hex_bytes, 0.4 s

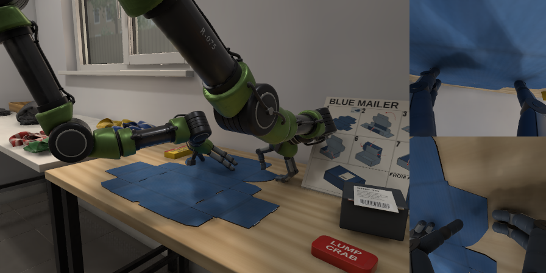R 219 319 902, -26 94 22, 72 34 -61, 45, tips 0 -32 129, 12 30 131, -12 30 131. L 46 311 1015, 53 69 49, -72 6 70, 126, tips 0 76 145, 12 -74 146, -12 -74 147. Base. Camera 330, 0 21 98, 100 -1 0

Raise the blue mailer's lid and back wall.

7FA76B84380D8057FFA318008008008008008008008008008027FE8057EB8017F50008007F3804800800800800800800800800800
